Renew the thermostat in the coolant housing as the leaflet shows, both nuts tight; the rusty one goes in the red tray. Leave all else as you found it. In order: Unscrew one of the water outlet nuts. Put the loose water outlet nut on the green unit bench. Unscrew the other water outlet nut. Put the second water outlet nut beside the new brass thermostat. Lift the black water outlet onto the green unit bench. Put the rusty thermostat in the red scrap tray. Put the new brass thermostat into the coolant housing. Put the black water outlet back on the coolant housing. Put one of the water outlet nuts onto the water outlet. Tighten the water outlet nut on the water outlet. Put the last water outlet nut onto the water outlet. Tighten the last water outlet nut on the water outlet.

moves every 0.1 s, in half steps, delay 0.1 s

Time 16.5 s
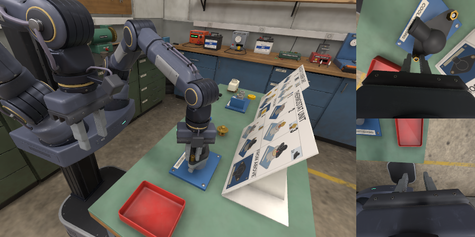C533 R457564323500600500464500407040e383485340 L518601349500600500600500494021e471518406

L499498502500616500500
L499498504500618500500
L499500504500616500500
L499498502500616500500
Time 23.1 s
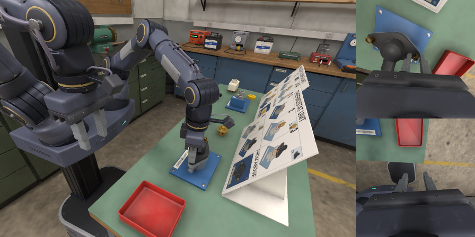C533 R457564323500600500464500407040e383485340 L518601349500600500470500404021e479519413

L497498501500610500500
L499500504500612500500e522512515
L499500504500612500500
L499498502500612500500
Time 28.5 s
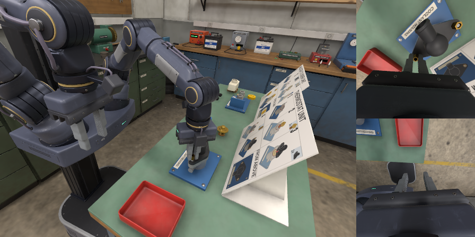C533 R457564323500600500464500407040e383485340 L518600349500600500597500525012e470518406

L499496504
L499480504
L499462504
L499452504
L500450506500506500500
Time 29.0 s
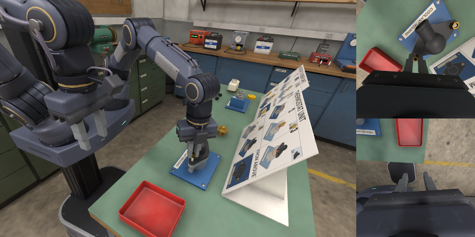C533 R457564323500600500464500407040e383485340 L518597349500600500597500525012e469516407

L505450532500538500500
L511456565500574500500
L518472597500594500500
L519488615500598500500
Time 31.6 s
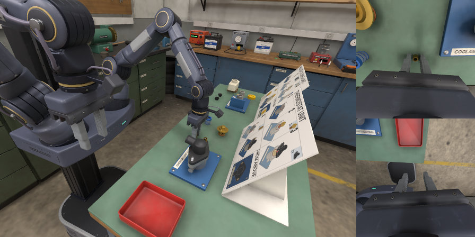C533 R457564324500600500464500407040e383485340 L528621403500600500442500418022e490511449

L499494502
L499478502
L499460502500506500500
L500450500500536500500
L500450500500570500500
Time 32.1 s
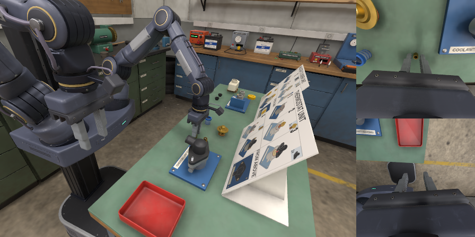C533 R457564324500600500464500407040e383485340 L528617404500600500441500419022e489509450

L501450498500592500500
L500450496500600500500
L500454489500600500500
L501458481500602500500
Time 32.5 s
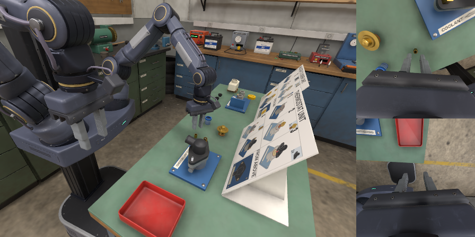C533 R457564324500600500464500407040e383485340 L528607403500600500406500466022e488507456

L503466471500600500500
L503470465500600500500
L503472458498602499500
L504474457498600499500
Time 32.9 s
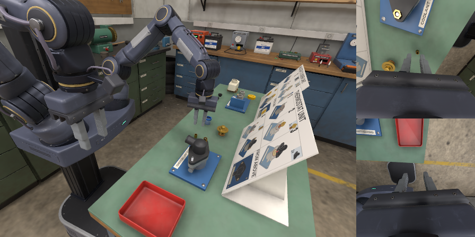C533 R457564324500600500464500407040e383485340 L529599397499600500408499538022e490509457

L506476453500602500500
L506478453501600498500
L504478452499600497500
L506476453498600499500
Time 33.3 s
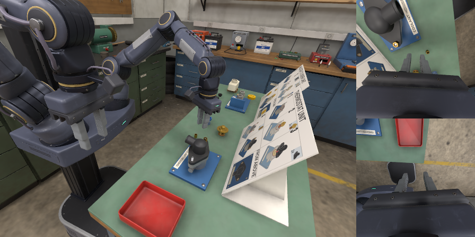C533 R457564324500600500464500407040e383485340 L530595389499600500448499585022e494514453

L506476453500600500500
L505478455500596500500e516534465
L502482462500578500500e514530471
L502488477500554500500
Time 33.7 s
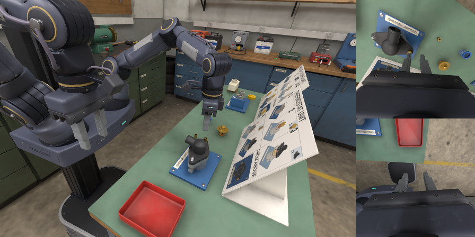C533 R457564324500600500464500407040e383485340 L532590377500600500526500597022e497520447

L501492487498530499500
L499496497498512499500
hold
hold
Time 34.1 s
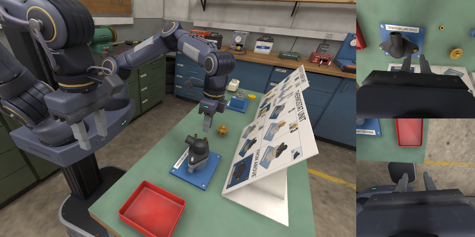C533 R457564323500600500464500407040e383485340 L532588374500600500549500587022e498522444

L499530502
L499560502
L497570501
L497554501500500500478
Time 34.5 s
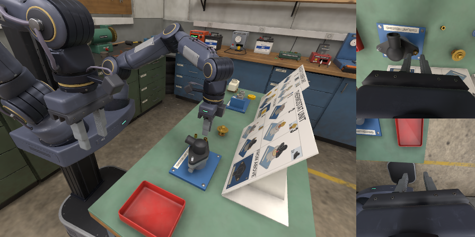C533 R457564323500600500464500407040e383485340 L532595374500600500549500587022e499524444

L499530502
L499510502
hold
hold
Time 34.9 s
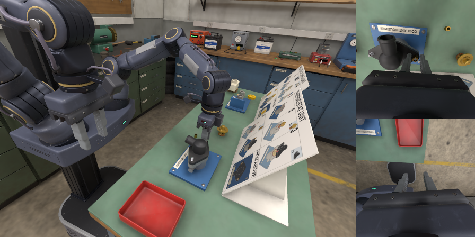C533 R457564323500600500464500407040e383485340 L532602374499600500549500587022e500527444

hold
hold
hold
L499498504500456500500
L499496504500412500500
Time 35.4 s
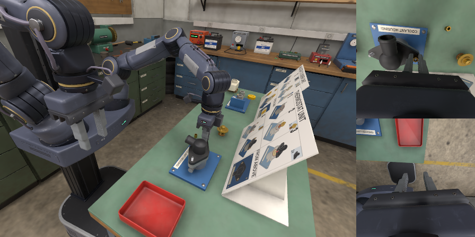C533 R457564323500600500464500407040e383485340 L532602374499600500548500588012e500527444

L499496504500392500500
L499496504500392500500
L499496504500390500500
L499496504502390501500e490490487
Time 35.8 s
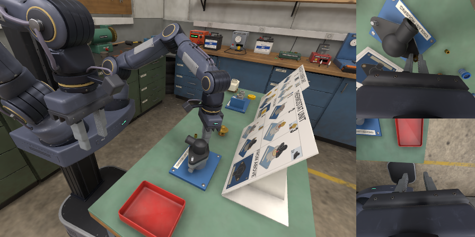C533 R457564323500600500464500407040e383485340 L532602374500600499474501597012e498524442

L499496504502390501500
L499496504500390500500
L499496504500390500500
L499496504502392501500
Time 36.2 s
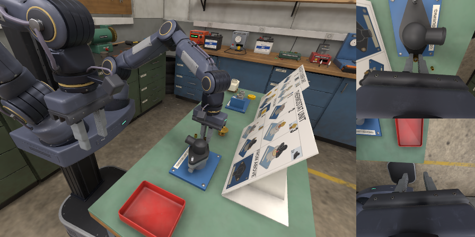C533 R457564323500600500464500407040e383485340 L532602373500600499413500549012e496521440

L498496506502392501500
L498496506500390500500
L498496506502392501500
L498496506502392501500
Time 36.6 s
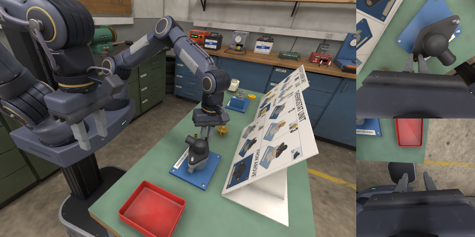C533 R457564323500600500464500407040e383485340 L532602373500600499404500473012e492517436

L496496505502392501500
L496496505502392501500e488492487
L496496505500392500500
L496496505500392500500
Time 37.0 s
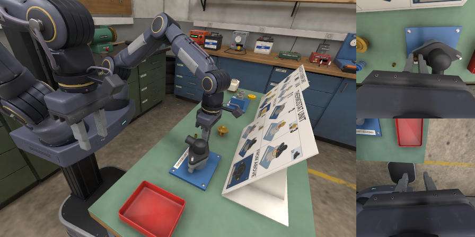C533 R457564323500600500464500407040e383485340 L532602374500600500450500413012e489515433

L496496505500392500500
L496496505499392502500
L497496503499392502500
L497496503501392503500
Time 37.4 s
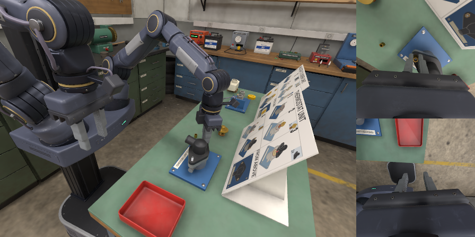C533 R457564323500600500464500407040e383485340 L533602374500600500517500401012e485513430

L497496503502392501500
L497496503500392500500
L497496503500392500500
L497496503500390500500
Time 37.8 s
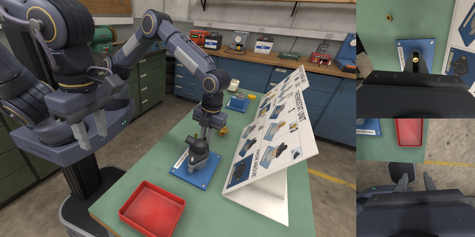C533 R457564323500600500464500407040e383485340 L532602374500600500581500441012e482512425

L497496503500390500500
L497496503500398500510
L497496503500436500509
L497496503500474500500
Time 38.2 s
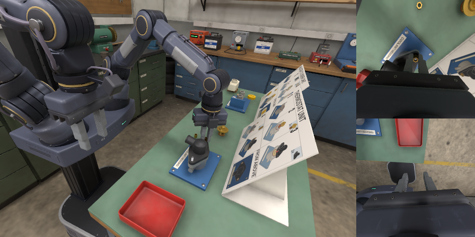C533 R457564323500600500464500407040e383485340 L532602374500600500598500520015e477511420

hold
L499500502500508500500
L499500502500548500500
L499500502500590500500
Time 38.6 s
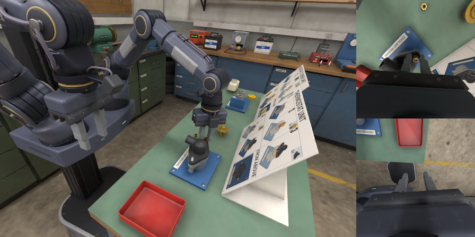C533 R457564323500600500464500407040e383485340 L532602374500600500598500520021e477511420

L499498502500612500500e526506527
L499498502500616500500
L499498502500614500500
L499498502500616500500
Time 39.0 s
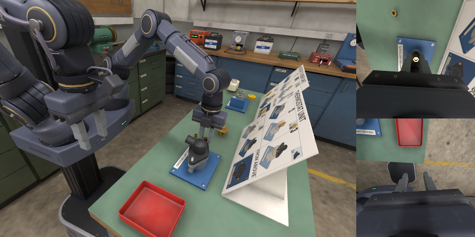C533 R457564323500600500464500407040e383485340 L532602374500600500583500445021e481512424

L499498502500616500500
L499498502500618500500
L499498502500616500500
L499498502500614500500
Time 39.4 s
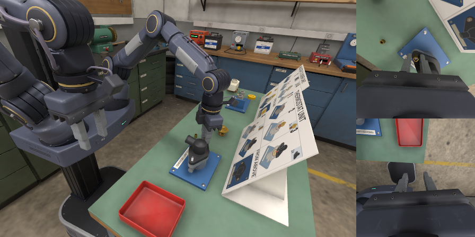C533 R457564323500600500464500407040e383485340 L532602374500600500515500401021e485513429

L499500504500616500500
L497500503499616502500
L497498501499618502500
L499498502500616500500
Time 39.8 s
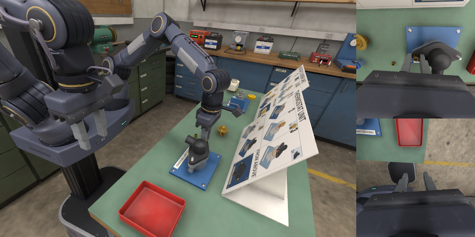C533 R457564323500600500464500407040e383485340 L532602374499600500437500423021e489515433

L499498502498618499500e522516521
L497500501500614500500
L499500504500614500500
L497500501500618500500
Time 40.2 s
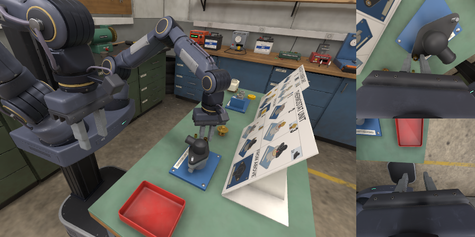C533 R457564324500600500464500407040e383485340 L532602374500600500400500496021e493518437

L497498501500616500500
L499498502500608500500
L499498502498570499500
L499498502498526499500
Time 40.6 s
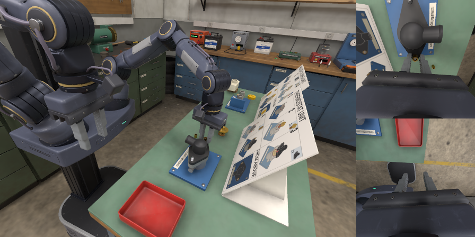C533 R457564323500600500464500407040e383485340 L532602374500600500426499568021e496521439

L497498501
L499498502500500500479
hold
hold
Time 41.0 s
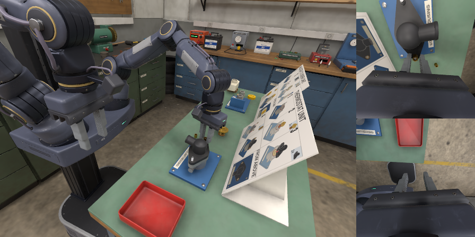C533 R457564323500600500464500407040e383485340 L532602374500600500430500572021e496521440

hold
hold
hold
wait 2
L497498503500454500500
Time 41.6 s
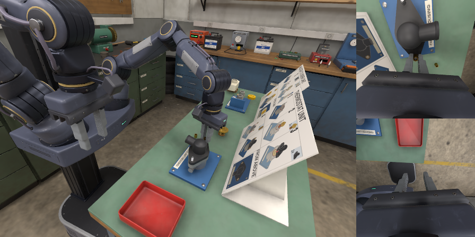C533 R457564323500600500464500407040e383485340 L532602374500600500430500571012e496521440

L497498503500406500500e491492490
L497498503500384500500
L497498503502382501500
L497498501502386501500
